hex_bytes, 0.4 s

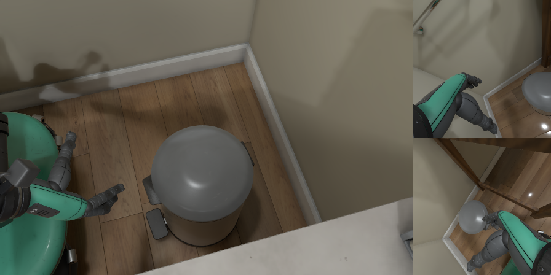R -174 581 229, 24 50 83, 56 63 -54, 96, tips 15 -12 123, 21 106 124, 4 106 125, -13 107 122, -28 104 102. L -86 445 528, 0 100 0, -96 0 -27, 96, tips 15 12 123, 21 -106 124, 4 -106 125, -13 -107 122, -28 -104 102. Camera 1211, 2 90 44, 100 -2 0

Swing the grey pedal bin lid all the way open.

5799DB98F899C2BC88000800800800800800800800800800800800800800800800800800800800800800000800800800800800800800800800800800800800800800
